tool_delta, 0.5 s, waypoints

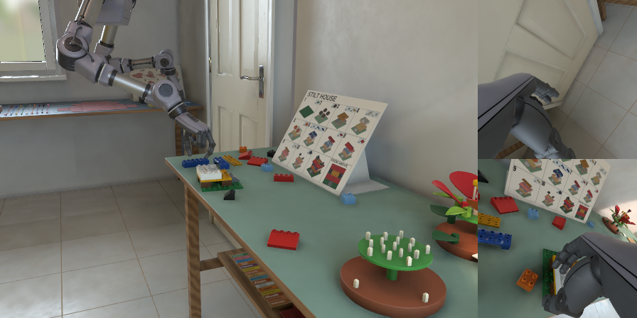R -133 343 1345, 0 100 1, 98 1 -22, 44, tips 15 18 124, 23 76 125, 5 76 126, -11 40 66, -27 38 60. L -366 277 2209, -49 85 20, -87 -48 -14, 96, tips 15 12 123, 26 -105 124, 5 -106 125, -16 -106 122, -39 -101 104. Base. Camera 428, 0 26 97, 100 0 0

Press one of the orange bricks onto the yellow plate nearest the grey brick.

R527512556499500500501t501500500i500500500m500501500r500500500l500500500 L500500500500500500500l500499499 B500500500
